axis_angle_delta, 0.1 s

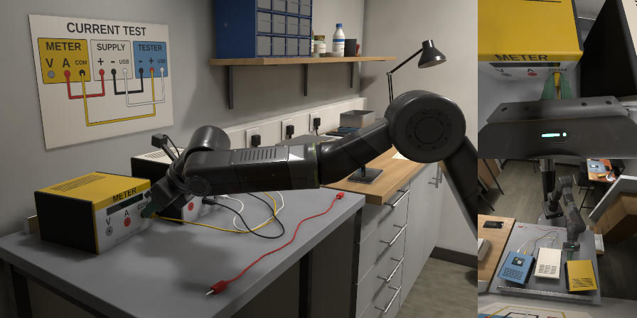R 851 -109 53, 69 -27 -67, -24 -96 14, 11. Camera 477 668 369, 21 -95 -24, -98 -22 -2

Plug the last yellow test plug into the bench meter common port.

position: 1.1 -0.3 -0.1; rotation: 0.19 -0.98 -0.03 0.6; gripper: 0.0
